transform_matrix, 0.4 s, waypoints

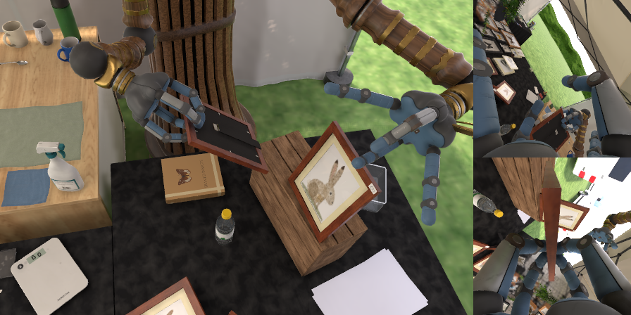R 604 -264 468, 66 64 -39, 48 3 88, 16, tips 0 -22 174, 15 0 170, 2 14 170, -18 -4 173. L 906 -53 631, 9 -99 -11, 21 -9 97, 60, tips 0 40 178, 146 0 158, 0 -40 179, -146 0 158. Camera 1116 -469 1154, -47 30 -83, 44 89 7
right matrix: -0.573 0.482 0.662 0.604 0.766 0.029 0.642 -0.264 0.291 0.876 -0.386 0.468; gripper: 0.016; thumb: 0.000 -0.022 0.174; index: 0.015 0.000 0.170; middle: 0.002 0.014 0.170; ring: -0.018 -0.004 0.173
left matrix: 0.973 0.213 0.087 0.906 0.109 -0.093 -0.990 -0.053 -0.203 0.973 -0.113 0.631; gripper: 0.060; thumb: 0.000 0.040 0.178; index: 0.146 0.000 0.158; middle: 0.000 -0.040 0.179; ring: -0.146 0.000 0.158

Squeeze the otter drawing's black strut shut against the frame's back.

right matrix: -0.633 0.515 0.578 0.572 0.766 0.310 0.563 -0.260 0.111 0.799 -0.591 0.435; gripper: 0.001; thumb: 0.003 -0.012 0.169; index: -0.006 -0.012 0.153; middle: -0.012 -0.006 0.153; ring: -0.009 0.013 0.168
left matrix: 0.973 0.213 0.088 0.906 0.110 -0.093 -0.990 -0.053 -0.202 0.973 -0.113 0.631; thumb: 0.000 0.041 0.178; middle: -0.001 -0.041 0.178
